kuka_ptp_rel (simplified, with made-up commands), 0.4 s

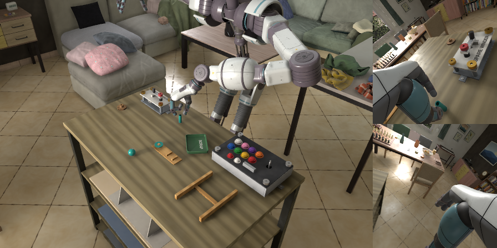R joints 115 98 -62 138 -97 99 -119, 419 -459 1313, -1 0 -100, 90 -44 -1, 119, tips 21 -14 152, 30 130 154, 6 130 155. L joints 105 61 -108 130 46 -49 53, 564 145 963, 0 0 -100, -85 53 0, 15, tips 21 -34 153, 23 -83 155, 9 -55 93. Torso joints 517. Base. Camera 1390 1165 1862, -52 -61 -60, -76 65 0

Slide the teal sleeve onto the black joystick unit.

L: PTP_REL {A1 -1.24, A2 -0.19, A3 -0.05, A4 -0.48, A5 -1.39, A6 0.47, A7 0.42}
L: GRIP(14.9)
